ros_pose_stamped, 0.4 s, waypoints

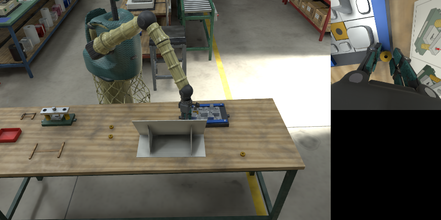R 815 -94 63, 1 0 -100, 33 -94 0, 33. Base. Camera 1707 -1105 1276, -56 52 -64, 71 70 -5
pose: {position: {x: 0.8150, y: -0.0942, z: 0.0632}, orientation: {x: 0.986, y: 0.168, z: 0.005, w: 0.000}}
gripper: {position: 0.0328}
base: {forward: 0.0000, left: 0.0000, turn_left: 0.000}

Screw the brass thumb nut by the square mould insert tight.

pose: {position: {x: 0.8142, y: -0.0941, z: 0.0629}, orientation: {x: 0.869, y: 0.495, z: 0.004, w: 0.000}}
gripper: {position: 0.0401}
